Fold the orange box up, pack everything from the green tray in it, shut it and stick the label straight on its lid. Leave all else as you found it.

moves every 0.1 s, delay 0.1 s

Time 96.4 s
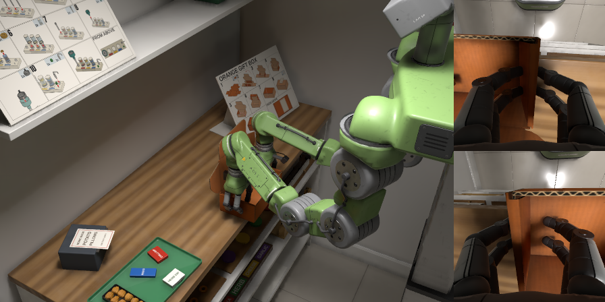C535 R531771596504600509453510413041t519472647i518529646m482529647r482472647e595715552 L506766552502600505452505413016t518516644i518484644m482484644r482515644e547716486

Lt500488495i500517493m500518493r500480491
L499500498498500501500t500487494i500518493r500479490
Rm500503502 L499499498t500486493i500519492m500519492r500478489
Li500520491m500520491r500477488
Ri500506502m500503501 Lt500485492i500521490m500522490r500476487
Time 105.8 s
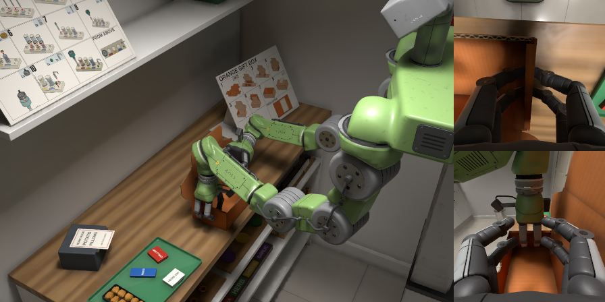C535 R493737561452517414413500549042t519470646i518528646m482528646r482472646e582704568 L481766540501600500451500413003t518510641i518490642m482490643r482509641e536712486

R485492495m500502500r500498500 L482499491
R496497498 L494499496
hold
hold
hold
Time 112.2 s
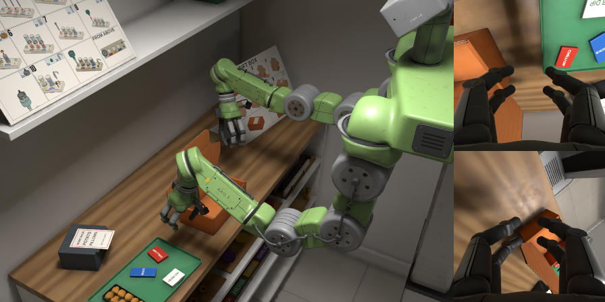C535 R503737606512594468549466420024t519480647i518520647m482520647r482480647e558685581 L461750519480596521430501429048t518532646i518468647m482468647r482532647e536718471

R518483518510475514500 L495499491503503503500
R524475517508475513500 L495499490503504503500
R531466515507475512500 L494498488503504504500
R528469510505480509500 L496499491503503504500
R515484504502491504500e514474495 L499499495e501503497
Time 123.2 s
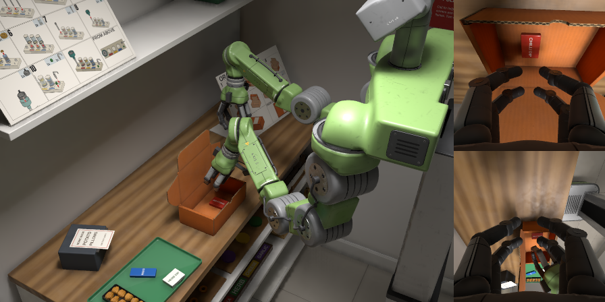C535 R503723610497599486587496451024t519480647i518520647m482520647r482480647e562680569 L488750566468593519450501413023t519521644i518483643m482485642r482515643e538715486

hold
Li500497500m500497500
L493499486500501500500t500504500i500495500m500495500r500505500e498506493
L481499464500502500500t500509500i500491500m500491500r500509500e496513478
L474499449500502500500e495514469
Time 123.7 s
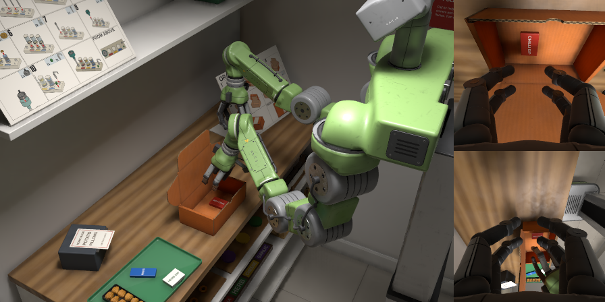C535 R503723610497599486587496451024t519480647i518520647m482520647r482480647e562680569 L487748564468593519450500414047t519531647i518468647m482469647r482531647e538715486

L473499447500502500500r500506500e496511469
L474499450500502500500e497509473
L474500451e498508475
L476500451499502501500e499507476
L477500451e500506478
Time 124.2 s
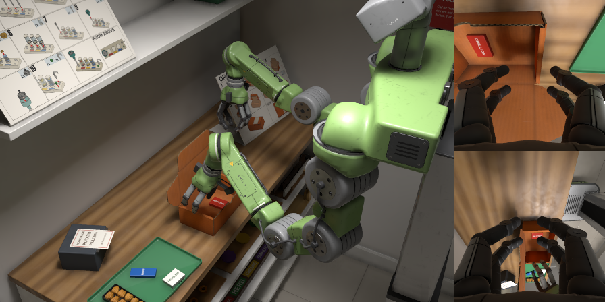C535 R503723610497599486587496451024t519480647i518520647m482520647r482480647e562680569 L473748537469593521446501416063t519539647i518461647m482461647r482539647e536721470

L478500449499501500500e501505480
L479500446500501500500e502504480
L481500443500501500500e503504480
L482500440499501501500e504504481
L485500439499501501500e505504482
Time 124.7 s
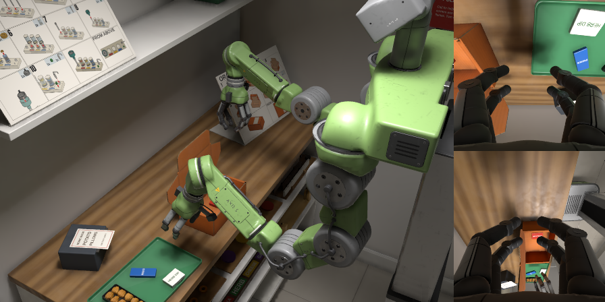C535 R503723610497599486587496451024t519480647i518520647m482520647r482480647e562680569 L461748509469593522444501417063t519539647i518461647m482461647r482539647e538724457

L488501438e505503484
L492500452e504502489
L497500477499500500500e501501496
Le500500500
L501500500
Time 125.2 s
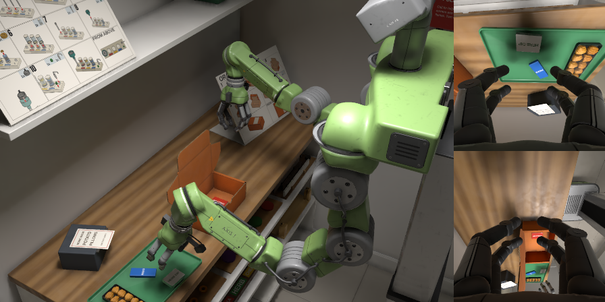C535 R503723610497599486587496451024t519480647i518520647m482520647r482480647e562680569 L455748483469593522443500418063t519539647i518461647m482461647r482539647e540726450

hold
L501510501500501500500
L501529502500503500500
L501540503500504500500
L501538502500503501500
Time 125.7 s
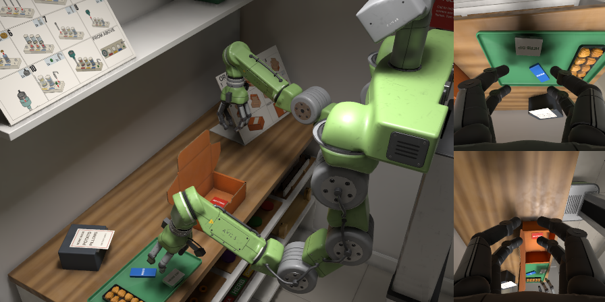C535 R503723610497599486587496451024t519480647i518520647m482520647r482480647e562680569 L455754484470593522441500419063t519539647i518461647m482461647r482539647e542727449

L501530501
L501522500
L501514500
hold
hold
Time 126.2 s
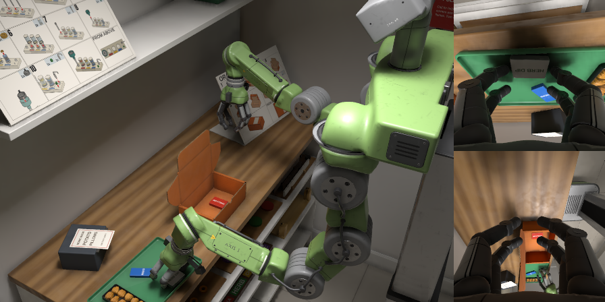C535 R503723610497599486587496451024t519480647i518520647m482520647r482480647e562680569 L455769485470593523439499421063t519539647i518461647m482461647r482539647e546730448

L501502499500500500500
hold
hold
Lt500495500i500505500m500505500r500495500
hold
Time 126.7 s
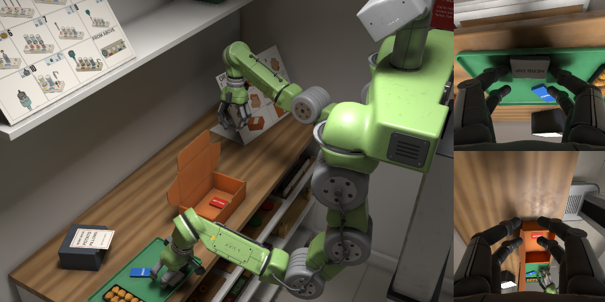C535 R503723610497599486587496451024t519480647i518520647m482520647r482480647e562680569 L455770485470593523438500421063t519539647i518461646m482461647r482539647e546730448

Lt500495500m500505500r500495500
Lt500495500i500505500m500505500r500495500
Li500505500
hold
Li500505500
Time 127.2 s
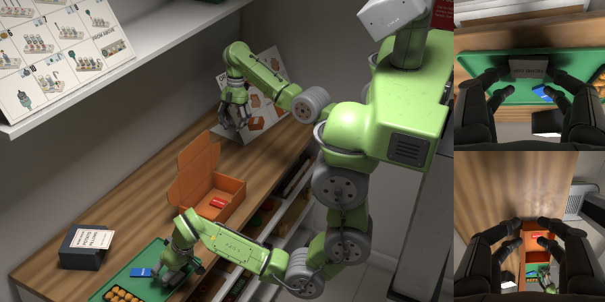C535 R503723610497599486587496451024t519480647i518520647m482520647r482480647e562680569 L455770485470593523438500421054t519532647i518463646m482468647r482532647e546730448

Lt500497499i500503500m500504499r500497499
Lt500494499i500509499m500509498r500491498
Lt500490498i500514498m500513497r500487497
Lt500492498i500513498m500510498r500490498
Lt500493499i500512499m500505500
Lt500495499i500509499m500499501r500501501
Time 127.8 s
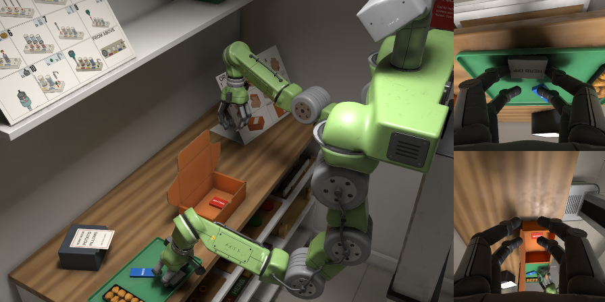C535 R503723610497599486587496451024t519480647i518520647m482520647r482480647e562680569 L455770485470593523439500421050t519530646i518464646m482480644r482520644e546730448

Lt500497500i500507500m500496502r500504502
L501495499t500498500i500506500m500495501r500505502
L501483500i500505500m500495501r500505501
L505474512m500496500
L511474530500499500500t500498499i500504499m500497500r500503500
L516477546r500502500
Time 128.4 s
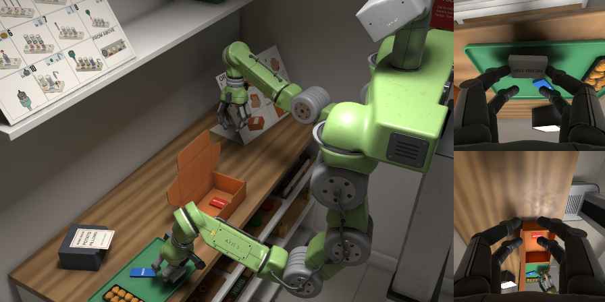C535 R503723610497599486587496451024t519480647i518520647m482520647r482480647e562680569 L456764487470593523439499421051t519531647i518464647m482475646r482525646e545729449

L519477554500498499500i500503499m500498500r500502500
L521477558500497499500i500503500
L522479559501497500500
L521484555501497500500i500503500
L520487549501497500500
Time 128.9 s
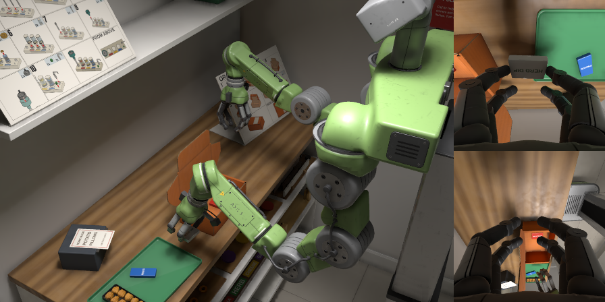C535 R503723610497599486587496451024t519480647i518520647m482520647r482480647e562680569 L466752516469593521442499418052t519531646i518463646m482472646r482528646e540725458

L519490545501497500500i500503500
L519494544501497499500
L520497546501497499500
L521499549500496500500
L518500539
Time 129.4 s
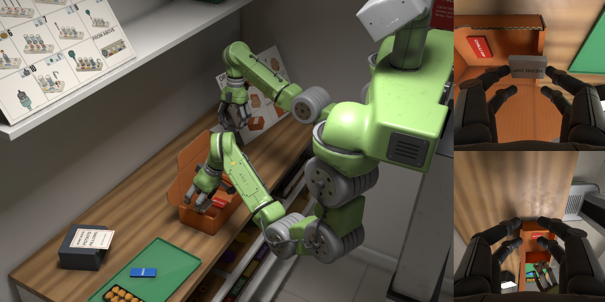C535 R503723610497599486587496451024t519480647i518520647m482520647r482480647e562680569 L476748542468593519448500415052t519531646i518463647m482472646r482528646e537720472

L510500518501499500500
L503499503
L500499497
hold
hold
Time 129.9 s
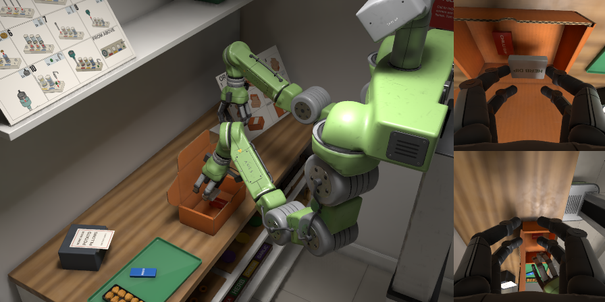C535 R503723610497599486587496451024t519480647i518520647m482520647r482480647e562680569 L481748553467593518450500413052t519531646i518463647m482472646r482528646e537717479

L498520499
L495539500
L495543499500501500500
L496537498
L498529498
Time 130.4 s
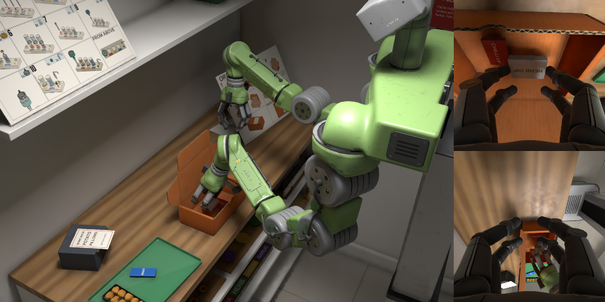C535 R503723610497599486587496451024t519480647i518520647m482520647r482480647e562680569 L479761553468593518450500413052t519531646i518463647m482472646r482528646e537720477

L500520498
L501509499
hold
L501502498
hold
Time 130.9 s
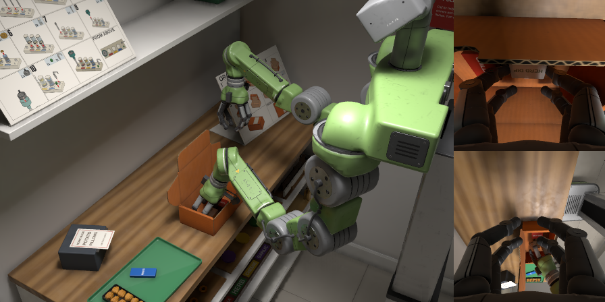C535 R503723610497599486587496451024t519480647i518520647m482520647r482480647e562680569 L478770553468593519450500414052t519531646i518463646m482472646r482528646e538722475

Lt500499500i500502500
Li500501500e500506500
Lt500501500i500499500
Lt500502500i500498500m500498500r500502500
Lt500503500i500497500m500497500r500503500
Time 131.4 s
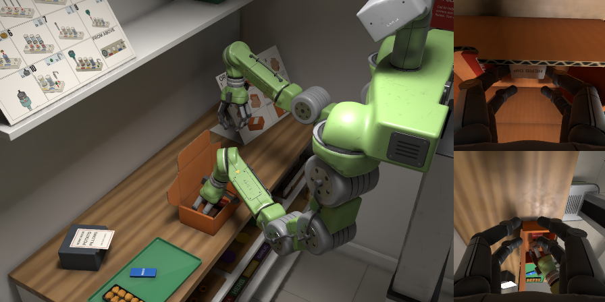C535 R503723610497599486587496451024t519480647i518520647m482520647r482480647e562680569 L478770553468593519449500414053t519532646i518463646m482472646r482528646e538723475

Lt500503500i500496500m500496500r500504500
Lt500507500i500493500m500493500r500507500
Lt500507500i500492500m500492500r500508500
Lt500508501i500491501
Li500492501
Lt500505500i500493501
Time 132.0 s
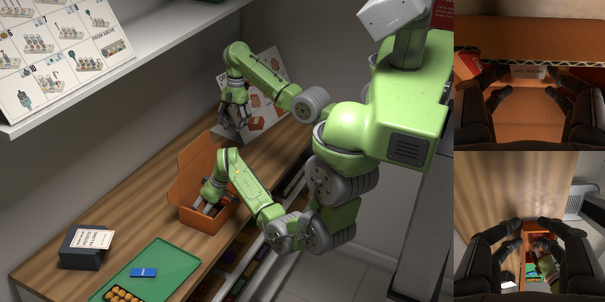C535 R503723610497599486587496451024t519480647i518520647m482520647r482480647e562680569 L478770553468593519449500414063t519538646i518459646m482463646r482537646e538723475

Lt500504500
L501499498t500501500i500500501
L501484498t500498500i500502500m500503500r500498500
L502466498t500492499i500511499m500510499r500490499
L504449497t500486498i500521497m500519497r500481497
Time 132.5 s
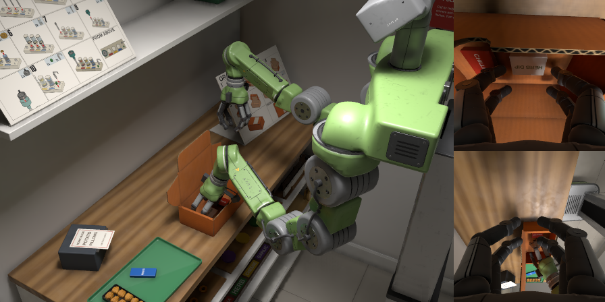C535 R503723610497599486587496451024t519480647i518520647m482520647r482480647e562680569 L478765553468593519449500414067t519540647i518457647m482463646r482537646e538723476

Re499499501 L506445495t499500500i500503500m500497501r500503501e496490509
L504463496t500505501i500496501
L502486498
L500498499
hold
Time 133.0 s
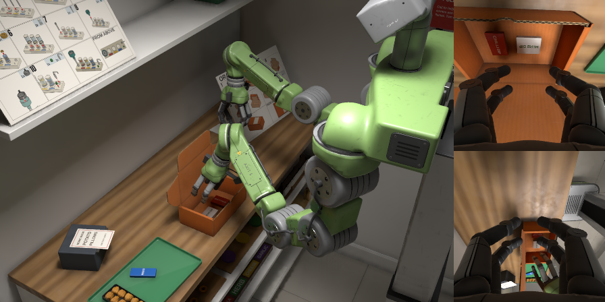C535 R503723610497599486587496451024t519480647i518520647m482520647r482480647e562680569 L480748552468593519449500414060t519538647i518462647m482463647r482537647e537719478

hold
hold
L493501480501493498500t500505500i500495500m500494500r500505500
L484502461502485496500t500511500i500489500m500489500r500511500
L479503452502481495500t500516500i500484500m500484500r500516500
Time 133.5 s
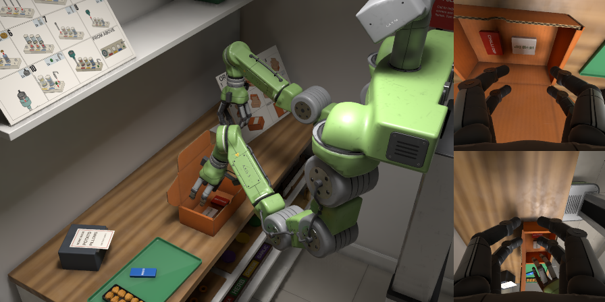C535 R503723610497599486587496451024t519480647i518520647m482520647r482480647e562680569 L478748546468593517456502410065t519541647i518460647m482460647r482540647e537719477

L477503450502480495500t500517500i500482500m500482500r500518500
L477503452501480495500t500518499i500481499m500481499r500519499
L477503455501480495500t500515500i500481499m500481499r500519499
L478502458501481495500t500514500i500484499m500484499r500516499
L479501460501482495500
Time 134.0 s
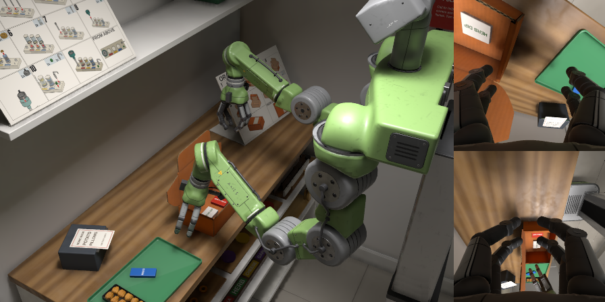C535 R503723610497599486587496451024t519480647i518520647m482520647r482480647e562680569 L466750521473596510492508401119t519567647i518432647m482432647r482568647e535720466

L478501460501482495500t500506500
L475500458501480494500t500502499
L472500455501478494500
L469500452501476493500
L466500450501475493500
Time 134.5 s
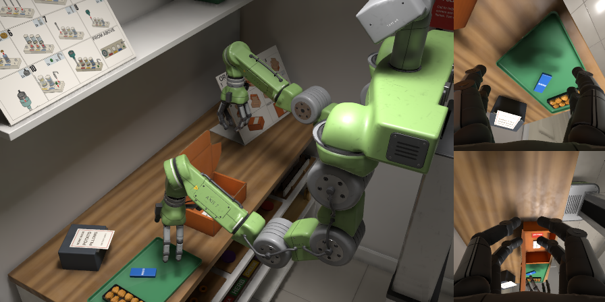C535 R503723610497599486587496451024t519480647i518520647m482520647r482480647e562680569 L452751498481598504530509405126t519574646i518425646m482425646r482575646e528717461

L465499449501475493500
L464498450501475493500
L463498451501475493500
L462498452500475493500
L464497455500477494500
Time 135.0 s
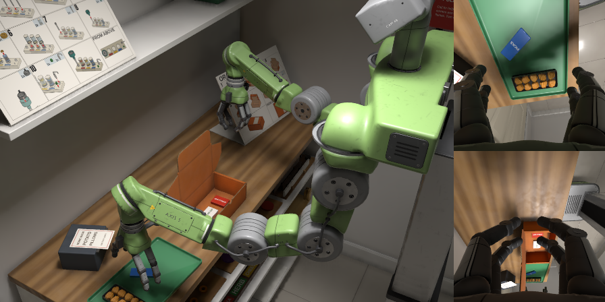C535 R503723610497599486587496451024t519480647i518520647m482520647r482480647e562680569 L433751471496600500571503430126t519574646i518425646m482425646r482575646e511708456

L479497472500486497500
L494498490500495500500
L501499500
hold
L502502502
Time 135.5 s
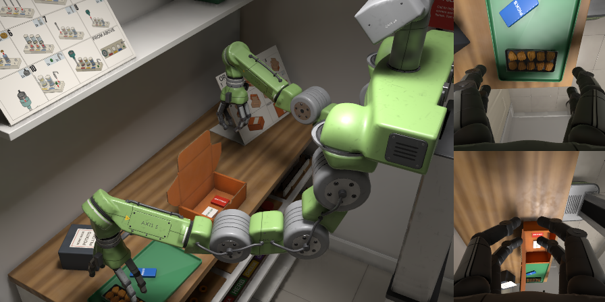C535 R503723610497599486587496451024t519480647i518520647m482520647r482480647e562680569 L425751461500600500583500444126t519574646i518425646m482425646r482575646e501701451

L504519501
L506537501
L506540500499501501500
L504532500
L503525500
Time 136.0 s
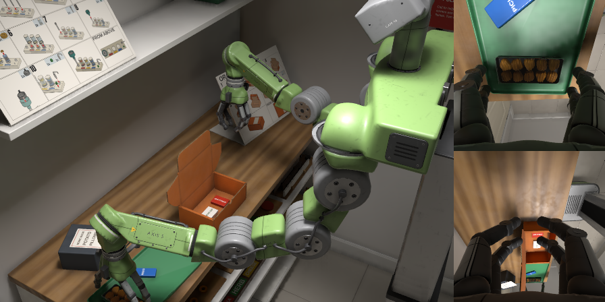C535 R503723610497599486587496451024t519480647i518520647m482520647r482480647e562680569 L426765461500600499582500443126t519574646i518425646m482425646r482575646e503707452

L503518500
L502509500
L501502500
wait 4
L502499500
hold
hold
